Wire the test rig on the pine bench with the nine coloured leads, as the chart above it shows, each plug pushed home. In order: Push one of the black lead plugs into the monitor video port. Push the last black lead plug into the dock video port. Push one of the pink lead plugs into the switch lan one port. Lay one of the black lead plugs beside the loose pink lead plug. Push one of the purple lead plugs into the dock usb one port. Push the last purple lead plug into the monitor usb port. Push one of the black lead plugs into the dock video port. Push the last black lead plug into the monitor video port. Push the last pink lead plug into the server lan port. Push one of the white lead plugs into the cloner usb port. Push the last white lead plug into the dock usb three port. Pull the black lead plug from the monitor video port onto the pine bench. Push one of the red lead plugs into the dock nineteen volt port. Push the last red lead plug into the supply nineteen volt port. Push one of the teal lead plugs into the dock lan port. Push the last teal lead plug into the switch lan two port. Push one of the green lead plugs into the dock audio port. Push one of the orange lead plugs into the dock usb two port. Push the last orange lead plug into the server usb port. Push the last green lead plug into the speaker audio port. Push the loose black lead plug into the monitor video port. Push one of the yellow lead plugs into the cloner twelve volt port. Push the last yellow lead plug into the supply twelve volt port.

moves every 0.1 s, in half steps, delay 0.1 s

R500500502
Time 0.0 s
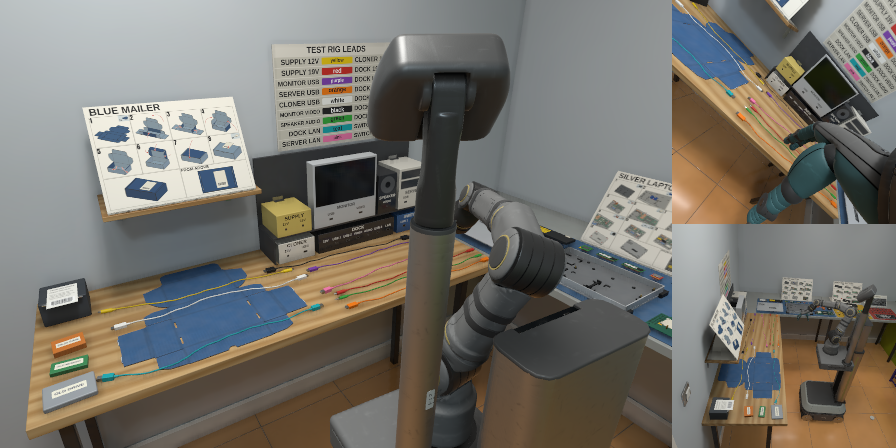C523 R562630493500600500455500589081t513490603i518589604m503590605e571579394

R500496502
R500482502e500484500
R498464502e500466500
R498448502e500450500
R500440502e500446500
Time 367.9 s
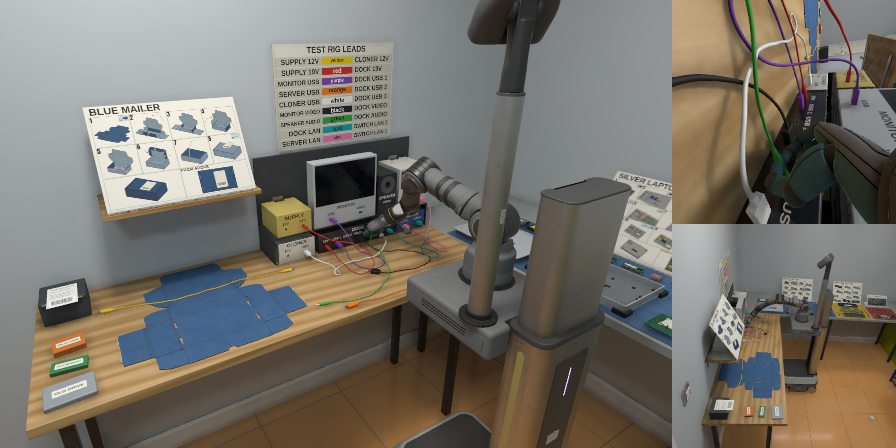C523 R533683640478578558406499466000t520531590i516546591m506538553e565598562

R496496511500488500500t498518488
R496496511500490500500i504483487
R494498511498492500500
R494498511498492500500
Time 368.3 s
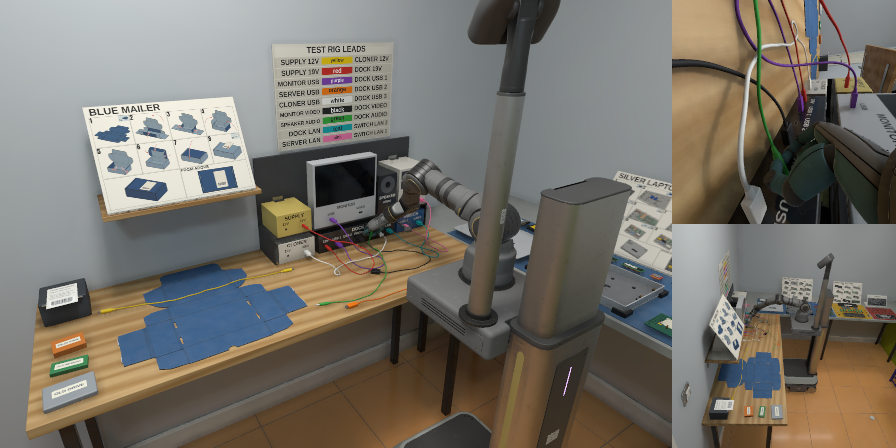C523 R532683641474578557409499460000t522532589i516546591m506538553e566600563

R494498511500494500500
R495500509500494500500
Rt494516489
hold
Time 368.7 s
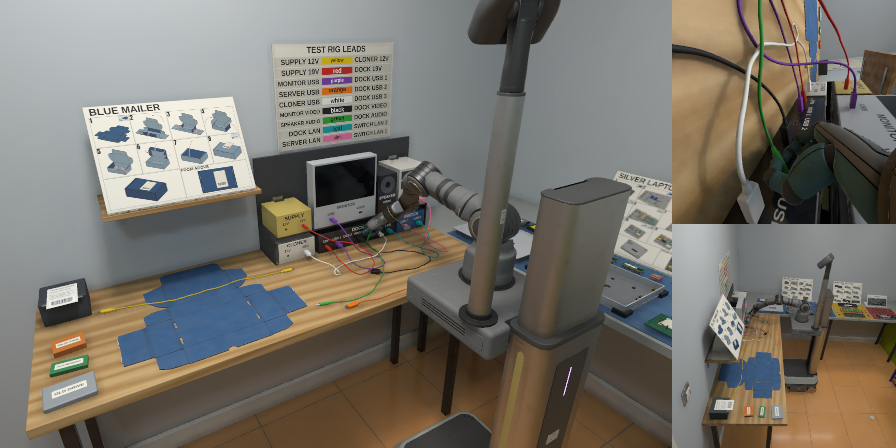C523 R531683642472578556410499457000t523532589i516546591m506538553e567602565

hold
R502498498
R505498491t492516489i504482485
R508498486
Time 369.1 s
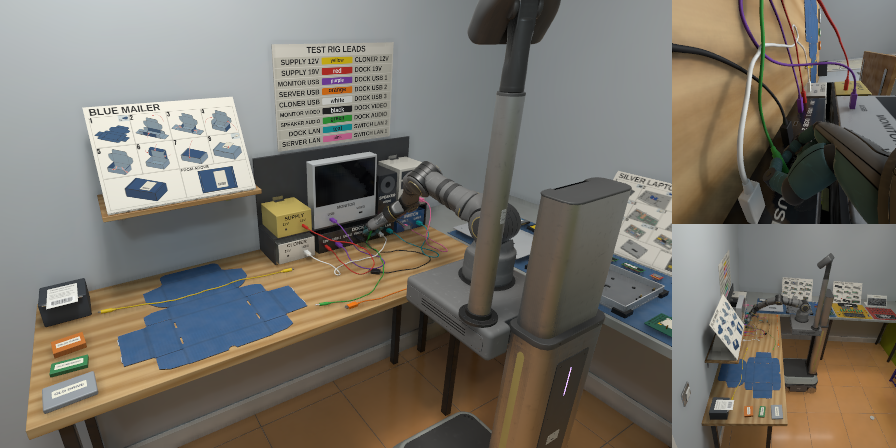C523 R532682642472578556410499456000t523532589i516546591m506538553e567601564

R511500482
R511500480
R511500480
R513500479t498516490i504483486
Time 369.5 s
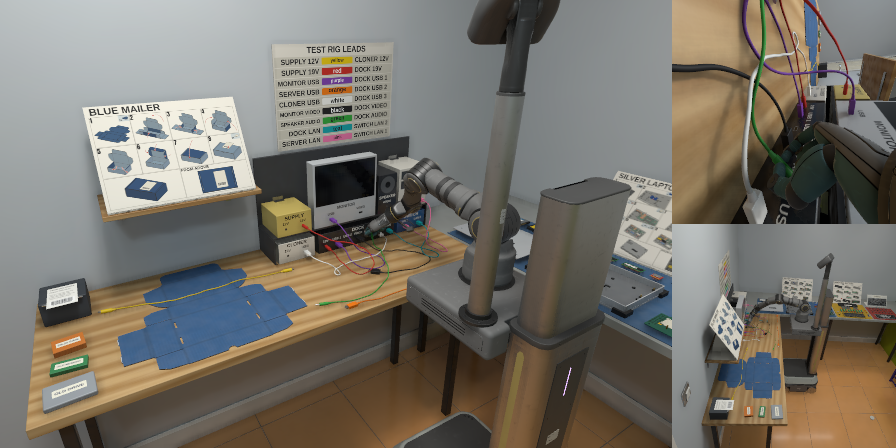C523 R533683638472578556410499456000t515531590i516546591m506538553e566598563

R513500479t499512493i503486489m500500499
R513498481t499507496i502490492
R509500484t500506497i502490493
R506498491
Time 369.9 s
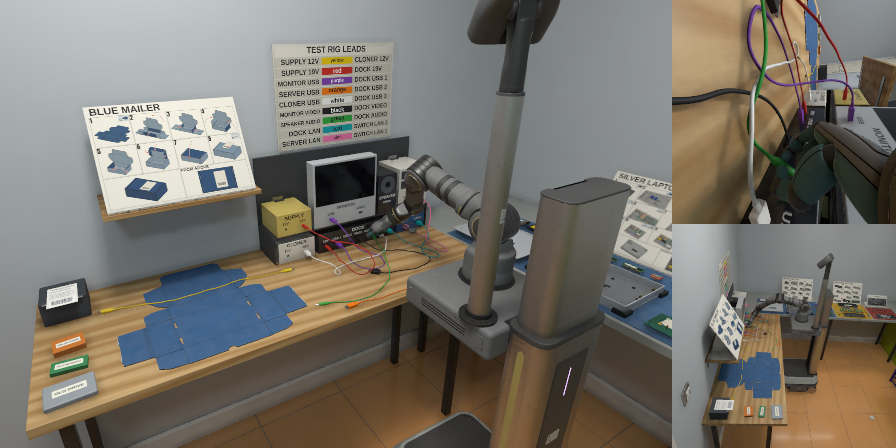C523 R535683635472578556410499456000t512530589i516546591m506538552e566595562

hold
R504498497
hold
R502500500
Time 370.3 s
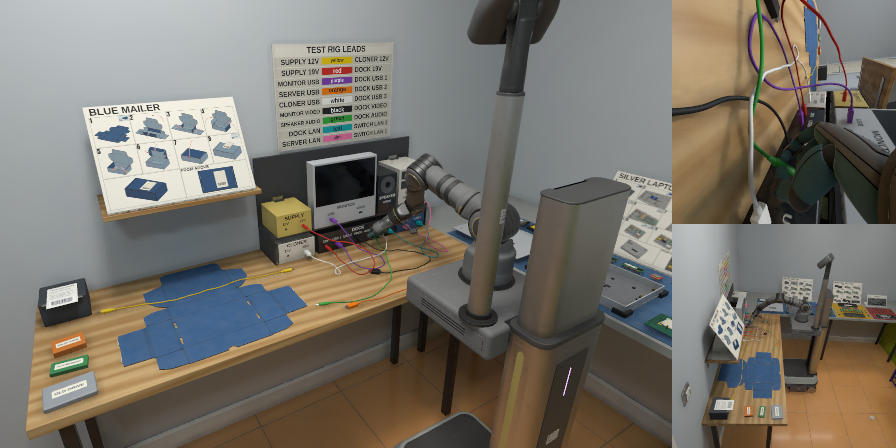C523 R536682634472578556410499456000t512530589i516546591m506538552e566595561

hold
hold
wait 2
R508496486
R517492471500500498500
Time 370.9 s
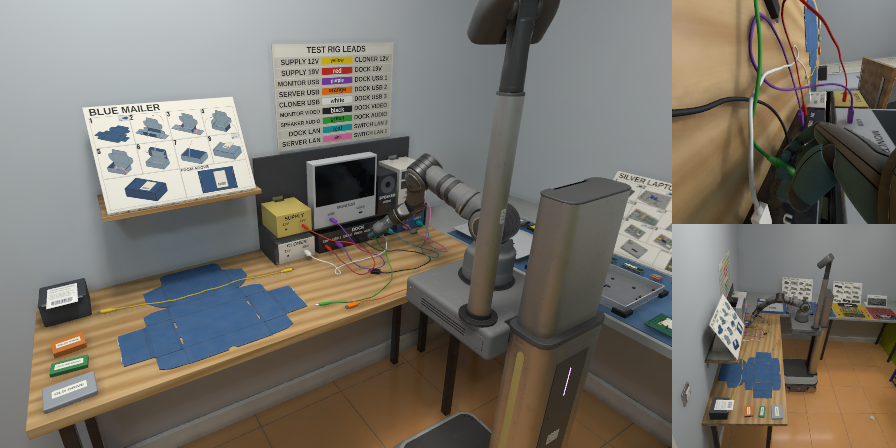C523 R536683634472578556410499456000t512530589i516546591m506538552e566595561

R533484445498500498500
R546478425
R556474405496500499500t502510496i502489492m500500501e499434460
R563476395495500497500t503512495i503487491
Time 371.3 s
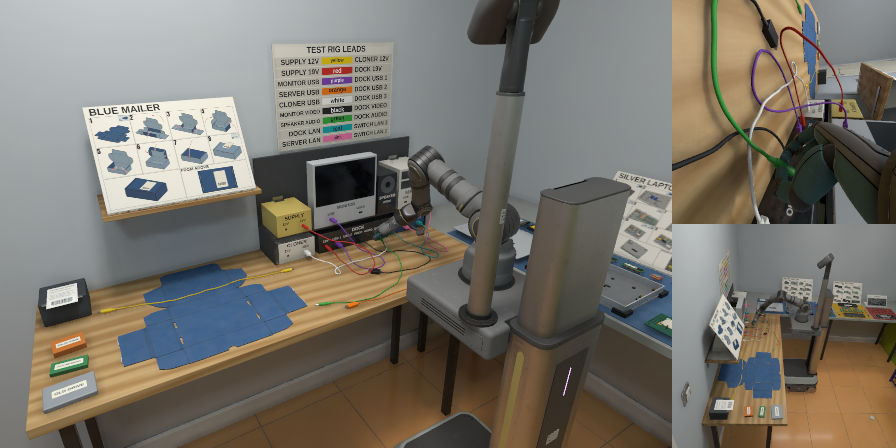C523 R543679622473579555410499457000t512530589i516546591m506538552e566585556

R561488396495498495500t503514493i503486489
R556508405495498495500t503516492i503484487
R537534434t503517490i504483485
R519554468496500499500t503518489i504482484
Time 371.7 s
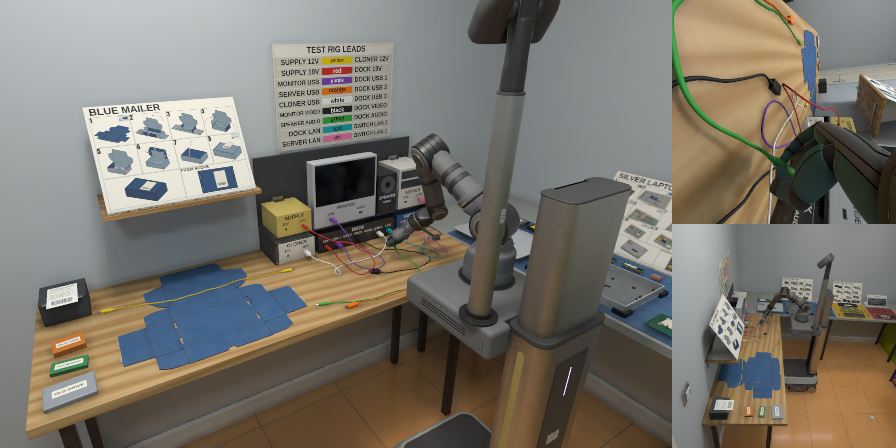C523 R553680605474581553410500456000t513531590i516546591m506538553e567578551

R505556493496500499500
R500546500t503514493i503485488
R500532500t502510496i502488491m500500499
R500526500t502506498i501491494
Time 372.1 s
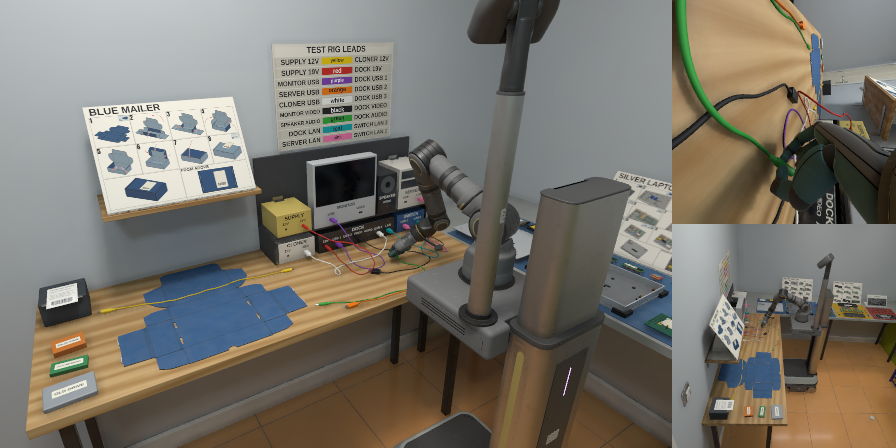C523 R553688604475582552410500456000t512531589i516546591m506538553e566584555

R500518500
Rt503507497i500490493
R504508499t504508497i497493495m500500501
Rt505511495i498491493
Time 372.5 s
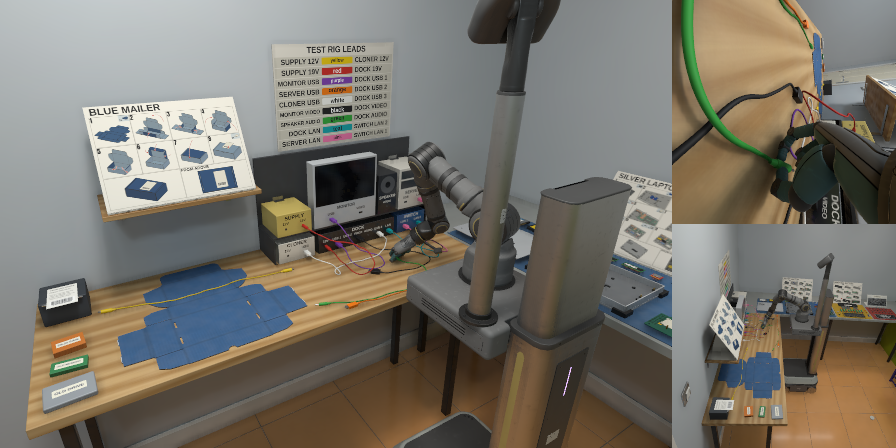C523 R553690604475582551410500456000t511530590i518546590m506538552e565585556

Rt506514494i501488491
Rt506516492i503486489
Rt506518491i504484488
R500500500t506519489i504483486
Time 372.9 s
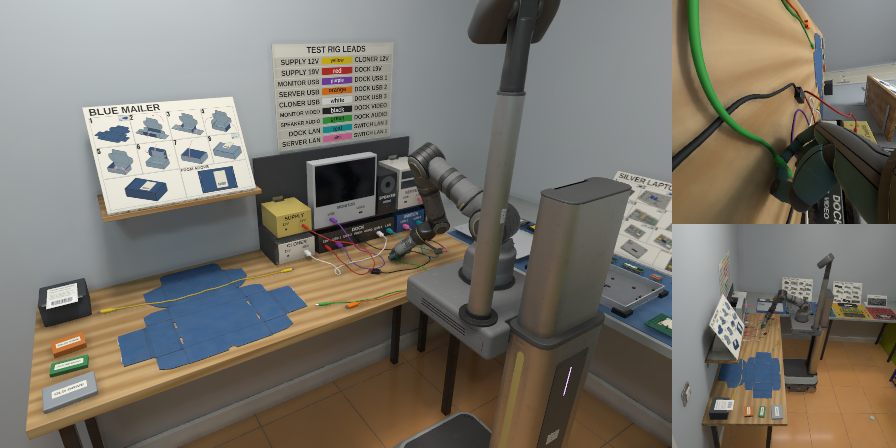C523 R553690604475582551410500456000t512530589i516546591m506538553e565585556

R500488500
R500472500e497482484
R500450502500498500500
R499434504t505514494i503485489m500500499
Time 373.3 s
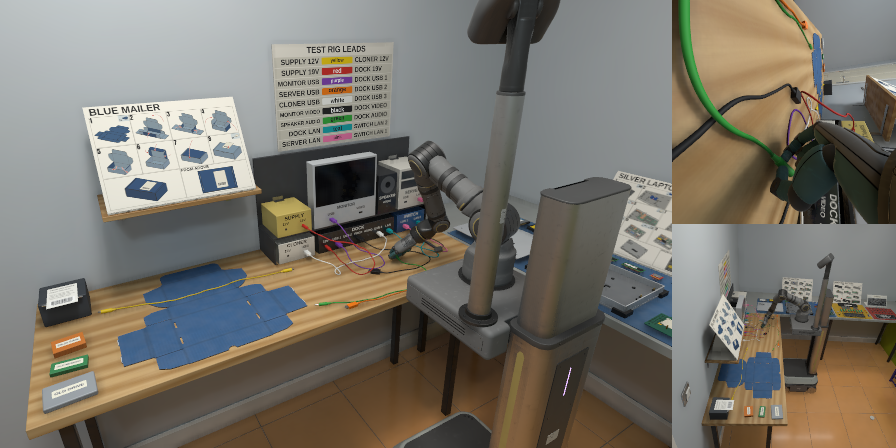C523 R553686604475582551410500456000t513531589i516546591m506538553e565583554

R490426522500496500500t504510497i502489492
R475428543500494500500t504506498i502492494
R458458572500492500500t503507498
R447492591500492500500
